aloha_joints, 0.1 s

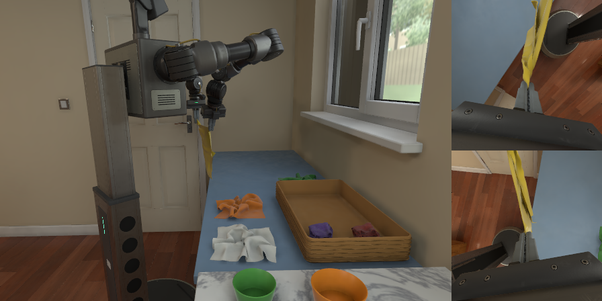R joints 104 13 -113 136 -47 -24 132, 368 -11 1106, 15 43 -89, 95 -31 1, 1. L joints 108 36 -113 122 -69 7 68, 446 227 1114, -2 -6 -100, -96 29 0, 2. Torso joints 895. Base. Camera -448 -1094 1299, 63 75 -22, 76 -65 -2
[1.879, 0.628, -1.972, 2.131, -1.197, 0.121, 1.184, 0.02, 1.815, 0.231, -1.977, 2.369, -0.813, -0.411, 2.301, 0.01, 0.895, 0.000, 0.000, 0.000]

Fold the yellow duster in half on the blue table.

[1.880, 0.648, -1.978, 2.154, -1.206, 0.112, 1.175, 0.00, 1.836, 0.213, -1.966, 2.363, -0.822, -0.365, 2.317, 0.00, 0.895, 0.000, 0.000, 0.000]
